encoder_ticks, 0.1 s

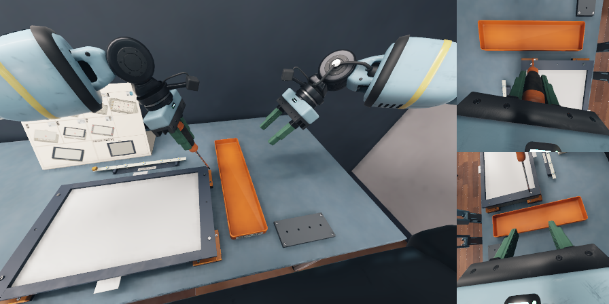R joints 141 53 -117 97 -40 60 118, 516 -195 215, 1 64 -77, 100 0 1, 62. L joints 129 26 -93 90 112 -77 -39, 518 39 218, -1 -32 -95, -97 22 -6, 29. Torso joints 429. Base. Head -10 45. Camera 182 -14 492, 70 -13 -70, -18 -98 0
3652,2653,722,3156,1588,2733,3392,62,3512,2339,992,3070,3318,1173,1599,29,429,0,0,2048,1932,2557

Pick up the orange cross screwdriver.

3655,2653,723,3157,1587,2733,3394,62,3520,2309,1004,3049,3294,1107,1333,0,428,0,0,2048,1932,2557
